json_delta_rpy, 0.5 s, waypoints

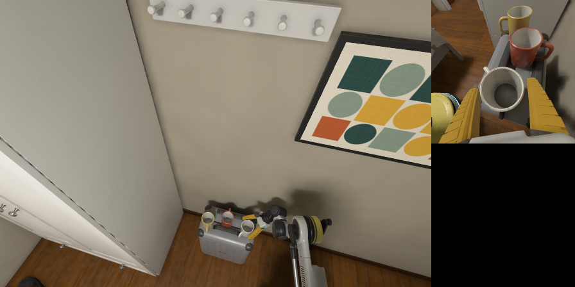R 574 -124 588, 21 60 -77, 94 -33 0, 100. Camera 271 281 2002, 55 -32 -77, -49 -87 1

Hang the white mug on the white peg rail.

{"arm": {"position": {"x": 0.1, "y": 0.3, "z": 0.1}, "rotation": {"roll": -0.1, "pitch": 0.0, "yaw": 0.0}, "grip": 0.60}}
